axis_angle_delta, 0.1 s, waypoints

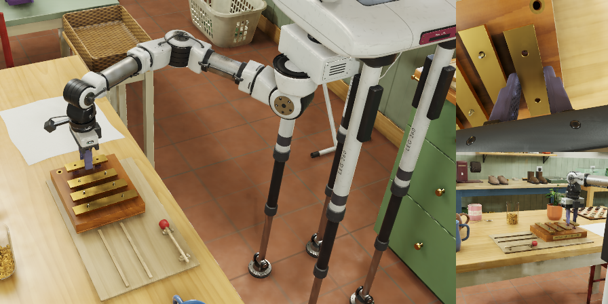R 805 -145 78, 0 0 -100, 1 -100 0, 30. Camera 1137 1140 1182, -41 -66 -63, -88 47 7

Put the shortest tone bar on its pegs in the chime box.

position: 0.0 0.0 -0.5; rotation: -0.07 -0.31 0.95 0.7; gripper: 2.0
